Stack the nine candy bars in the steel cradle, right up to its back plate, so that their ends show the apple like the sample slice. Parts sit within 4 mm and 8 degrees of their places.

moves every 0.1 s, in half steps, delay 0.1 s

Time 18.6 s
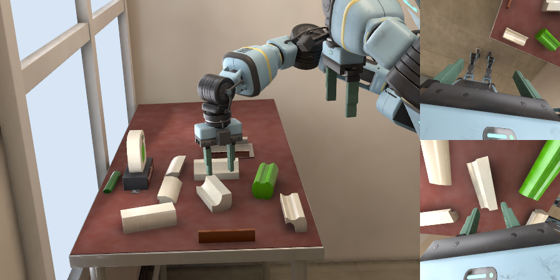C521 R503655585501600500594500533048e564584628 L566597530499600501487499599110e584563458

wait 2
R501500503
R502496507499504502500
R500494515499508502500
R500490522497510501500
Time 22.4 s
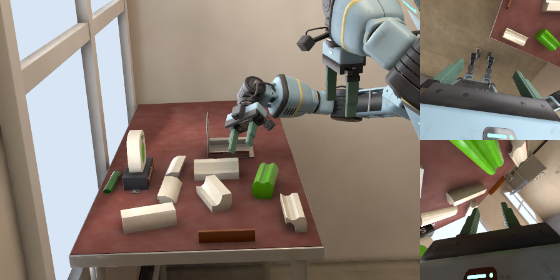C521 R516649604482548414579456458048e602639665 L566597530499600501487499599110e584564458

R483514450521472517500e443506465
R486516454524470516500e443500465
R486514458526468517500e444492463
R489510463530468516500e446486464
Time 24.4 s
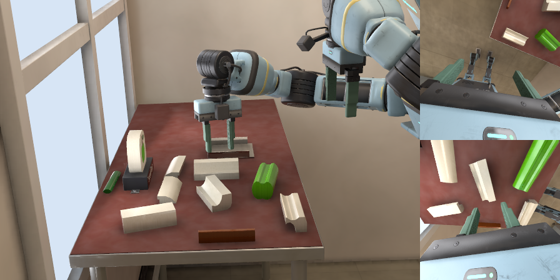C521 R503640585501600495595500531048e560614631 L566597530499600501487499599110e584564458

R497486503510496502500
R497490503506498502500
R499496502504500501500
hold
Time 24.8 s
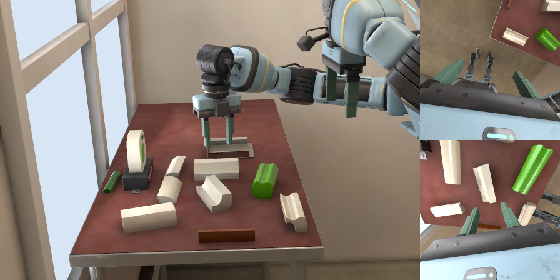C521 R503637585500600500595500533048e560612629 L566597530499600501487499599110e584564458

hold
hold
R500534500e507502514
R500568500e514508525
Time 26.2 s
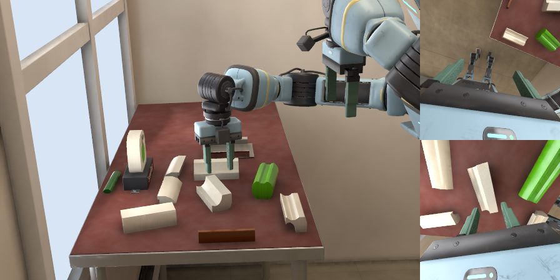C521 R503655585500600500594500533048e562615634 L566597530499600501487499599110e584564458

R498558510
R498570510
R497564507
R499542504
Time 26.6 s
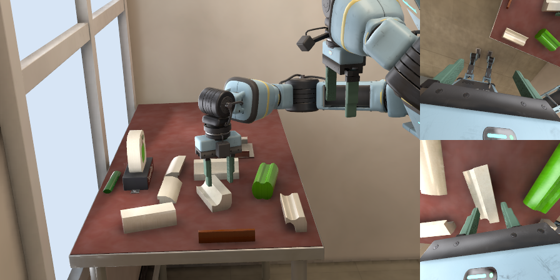C521 R502667587500600500594500534048e563620635 L566597530499600501487499599110e584564458

R499518502
hold
hold
R501500498
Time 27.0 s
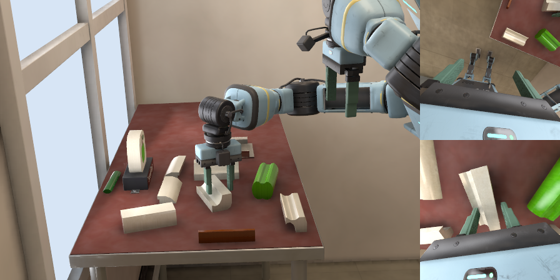C521 R502671587500600500594500534048e563622635 L566597530499600501487499599110e584564458

hold
hold
R500500500
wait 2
R500500500500498500460
R500500500500498500460
R500500500500500500460
R500500500500500500469
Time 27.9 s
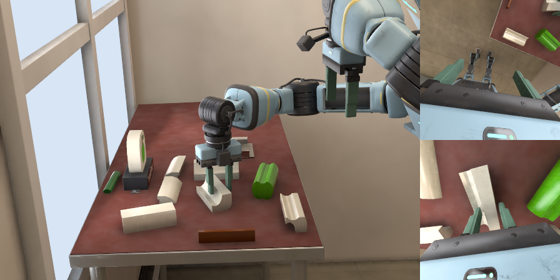C521 R502671587500600500594500535031e563622635 L566597530499600501487499599110e584564458

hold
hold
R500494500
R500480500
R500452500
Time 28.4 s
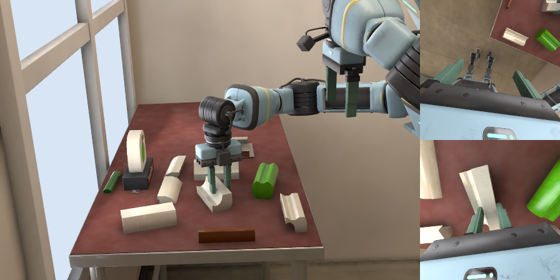C521 R503671587500600500594500535029e563622635 L566597530499600501487499599110e584564458

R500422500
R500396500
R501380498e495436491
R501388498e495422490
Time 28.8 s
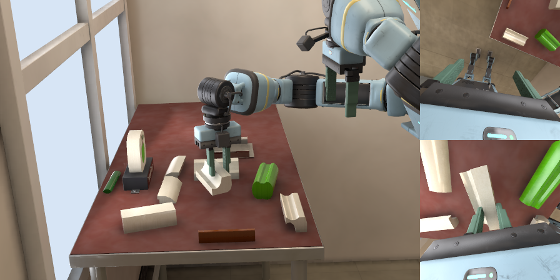C521 R502652587500600499594500535026e562612634 L566597530499600501487499599110e584564458

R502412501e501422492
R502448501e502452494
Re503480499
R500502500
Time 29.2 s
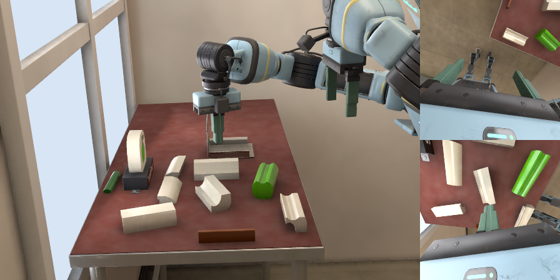C521 R503635587500600500594500535000e562601633 L566597530499600501487499599110e584563458

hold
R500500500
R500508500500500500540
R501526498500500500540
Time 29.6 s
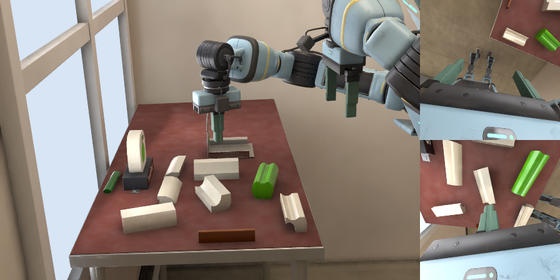C521 R503635587500600500594500535000e562601633 L566597530499600501487499599110e583564458

R500550496500500500540
R498572495500500500529
R498580495
R500566496
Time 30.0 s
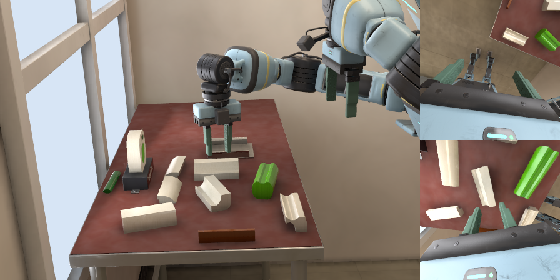C521 R502646586500600500594500535047e562605634 L566597530499600501487499599110e584564458

R499544497
R501522498
hold
hold
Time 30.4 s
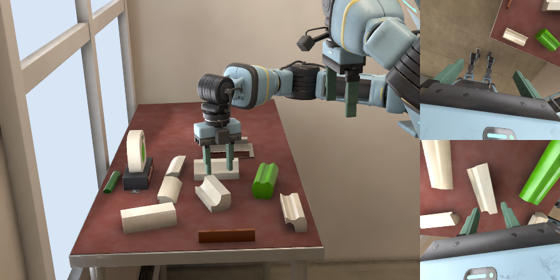C521 R502656585500600500594500535048e562610635 L566597530499600501487499599110e584564458

hold
hold
R496524505
R494552509
R497564507
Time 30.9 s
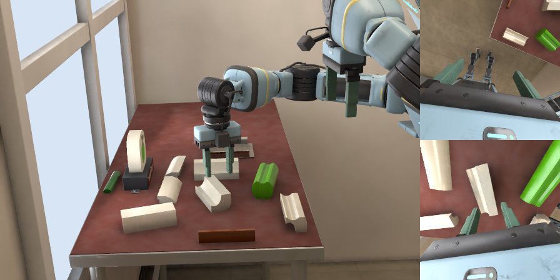C521 R502660586500600500594500535048e562611635 L566597530499600501487499599110e584564458

R499558504
R499538502
R499518502
R500504500
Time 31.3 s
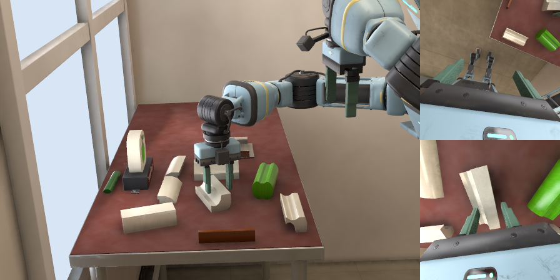C521 R502670587500600500594500535048e563616636 L566597530499600501487499599110e584564458

hold
hold
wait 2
R500500500502500501460
R500500500502500501460
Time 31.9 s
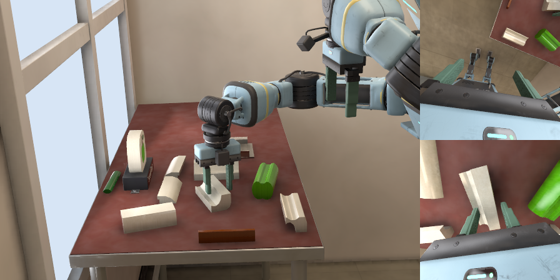C521 R502670587500600500594500535046e563617636 L566597530499600501487499599110e584564458

R500500500500500500462
hold
R500492500
R500480500
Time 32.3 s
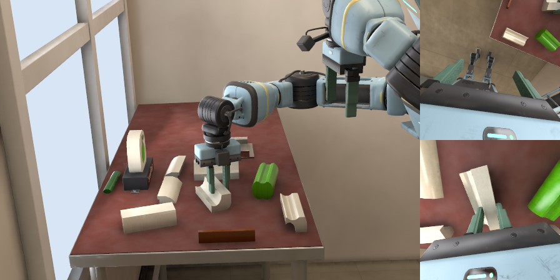C521 R502670587500600501594500535028e563616635 L566597530499600501487499599110e584564458

R500454500
R500424500
R501396498e495450491
R501380498e494442487
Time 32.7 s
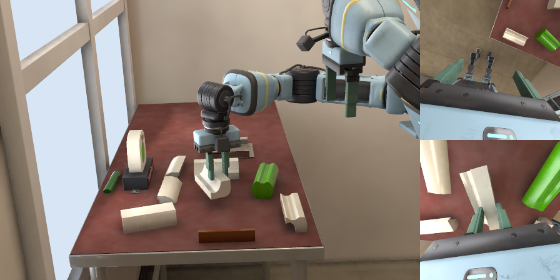C521 R502658587500600500594500534028e563613635 L566597530499600501487499599110e584564458

R500386500e497446486
R500408500
R500440500
R500476500
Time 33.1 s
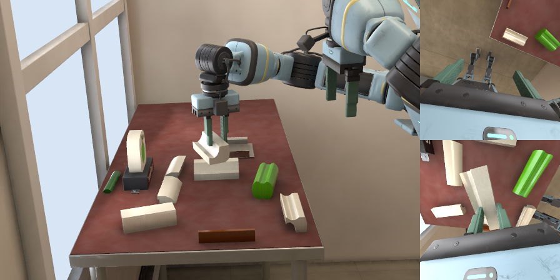C521 R502636587500600500594500535028e562601633 L566597530499600501487499599110e584563458

hold
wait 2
B501499499
B503494497
B507488495
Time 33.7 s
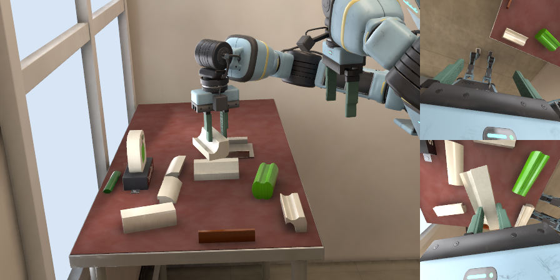C521 R502634587500600500594500534028e562600633 L566597530499600501487499599110e583563459

B511482492
B514477489
B517472487
B519469485
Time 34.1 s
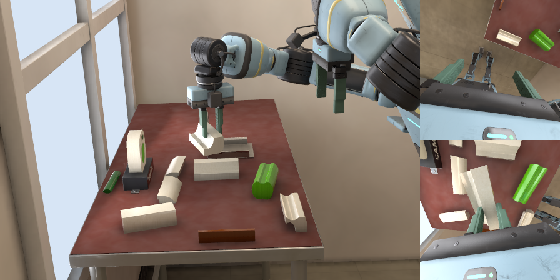C521 R497635600500600500595500532028e558600645 L560597541499600501490499599110e573563470

B520467484
B520465484
B520465484
B520466484
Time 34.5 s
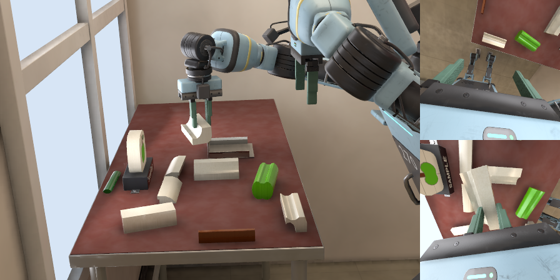C521 R491635619500600500596500528028e554600659 L551597557499600501494499600110e563563484

B519469485
B517472486
B514477488
B511482491
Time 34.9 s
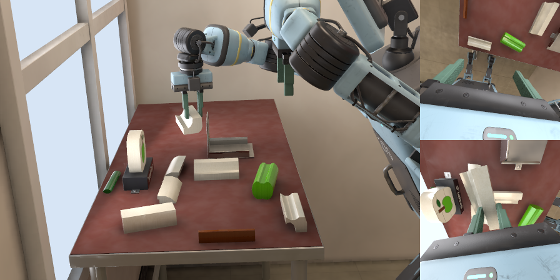C521 R485635640500600500597500523028e550600677 L542598575500600501499499600110e551563501

B508487494
B504493497
hold
hold
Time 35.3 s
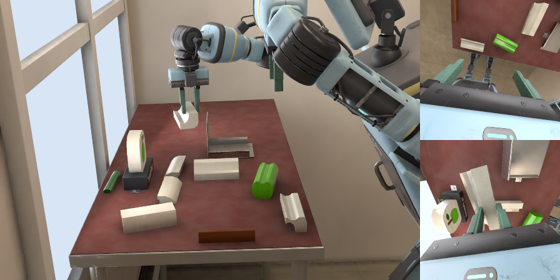C521 R482635649500600500598500521028e549600685 L538598583500600500501500600110e546563509

R516488513502484501500
R532482534500466500500e532482538
R547478555499450502500e550484554
R559474564499438502500e556496559
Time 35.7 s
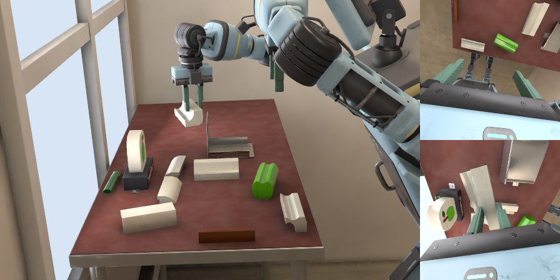C521 R487632653500600500593500538028e555598691 L539597583500600501501499600110e546563509

R565474564500432500500e561504558
R564476566500430500500e565494554 Le500500500
R562480565500430500500e569488549
R562482565500432500500
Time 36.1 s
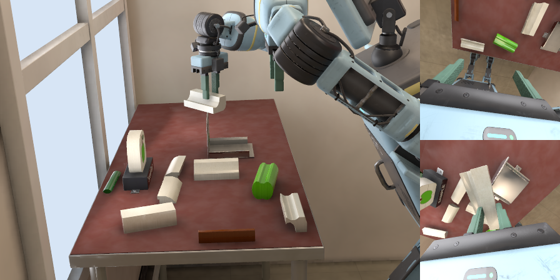C521 R499627666499600499566501575028e566598701 L539597583499600501501499600110e546563509

R563488568499432502500
R560504565499434502500
R549544551500446500500
R534584535500462500500
